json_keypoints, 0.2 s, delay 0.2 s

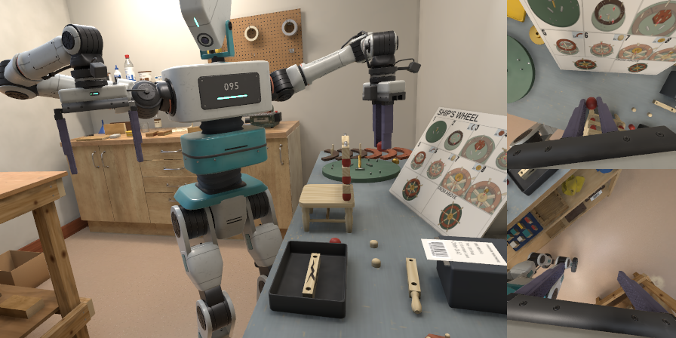R 285 -389 246, 0 0 -100, 0 -100 0, 128. L 463 292 195, 1 0 -100, 95 -30 1, 26. Base. Camera 1090 -437 392, -86 44 -25, 48 87 -9
{"right": {"points": [284.8, -389.0, 365.8, 284.8, -315.1, 245.7, 284.9, -463.1, 245.9]}, "left": {"points": [462.3, 292.3, 314.9, 485.4, 285.3, 195.1, 441.6, 299.0, 194.7]}, "base": [0.0, 0.0, 0.000]}

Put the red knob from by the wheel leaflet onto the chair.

{"right": {"points": [284.8, -389.2, 365.8, 284.8, -315.2, 245.8, 284.9, -463.2, 245.9]}, "left": {"points": [440.2, 235.9, 404.0, 449.8, 235.9, 283.9, 429.8, 235.7, 284.0]}}
